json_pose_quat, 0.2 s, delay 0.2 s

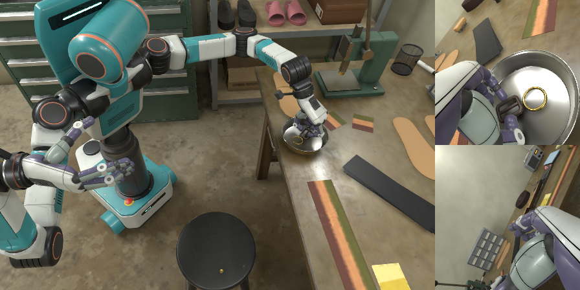R 482 -221 1123, 10 99 9, 98 -8 -19, 93, tips 15 -10 122, 21 103 119, 4 105 123, -13 105 119, -28 101 98. L 651 343 778, -1 -7 -100, -100 7 0, 8, tips 17 -27 104, 18 -67 105, 7 -33 77, -8 -30 70, -17 -30 62. Camera 854 -356 1536, -41 48 -77, 77 64 0
{"right": {"position": [0.482, -0.221, 1.123], "rotation": [0.546, -0.539, -0.403, -0.499], "gripper": 0.093, "thumb": [0.015, -0.010, 0.122], "index": [0.021, 0.103, 0.119], "middle": [0.004, 0.105, 0.123], "ring": [-0.013, 0.105, 0.119], "little": [-0.028, 0.101, 0.098]}, "left": {"position": [0.651, 0.343, 0.778], "rotation": [0.025, 0.681, -0.732, 0.022], "gripper": 0.008, "thumb": [0.017, -0.027, 0.104], "index": [0.018, -0.067, 0.105], "middle": [0.007, -0.033, 0.077], "ring": [-0.008, -0.030, 0.070], "little": [-0.017, -0.030, 0.062]}}

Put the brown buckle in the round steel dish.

{"right": {"position": [0.482, -0.222, 1.123]}, "left": {"position": [0.651, 0.343, 0.770], "rotation": [0.025, 0.681, -0.731, 0.022], "gripper": 0.007, "thumb": [0.017, -0.027, 0.106], "ring": [-0.008, -0.030, 0.071], "little": [-0.017, -0.030, 0.063]}}
